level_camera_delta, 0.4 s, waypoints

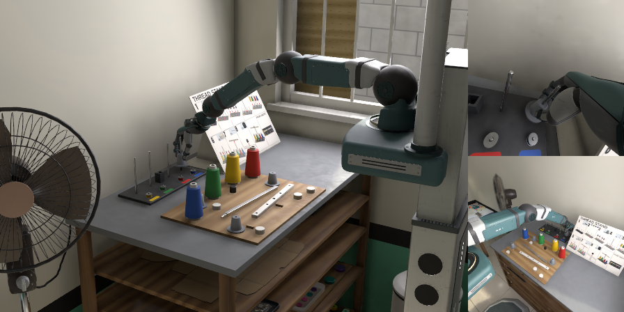R -183 775 2158, -20 98 -10, -55 -3 83, 19, tips 15 30 124, 24 64 125, 7 63 125. Base. Camera 846, 0 34 94, 100 0 0

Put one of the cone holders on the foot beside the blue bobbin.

R501522500500500500485t501517495i499490497m500493497 B500500500
